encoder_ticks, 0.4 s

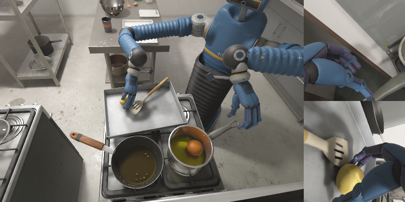R joints 86 47 -65 106 59 -74 3, 824 -231 60, 28 -29 -91, 72 70 0, 71, tips 15 -3 145, 24 83 142, 6 83 142, -9 31 71. L joints 137 40 -111 111 74 -111 113, 710 257 231, 12 22 -97, -53 -81 -24, 50, tips 15 -9 144, 23 -74 142, 6 -74 142, -10 -75 137. Torso joints 243. Camera 1193 195 757, -51 -36 -78, -62 78 5
3028,2586,1310,3252,2716,1206,2088,71,15,-3,145,24,83,142,6,83,142,-9,31,71,3609,2504,782,3308,2888,787,3338,50,15,-9,144,23,-74,142,6,-74,142,-10,-75,137,243

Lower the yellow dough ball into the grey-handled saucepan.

3027,2586,1310,3251,2715,1207,2088,56,15,3,143,24,73,142,6,73,142,-9,31,71,3609,2504,782,3308,2888,787,3338,50,15,-10,144,23,-74,142,6,-74,142,-10,-75,137,243
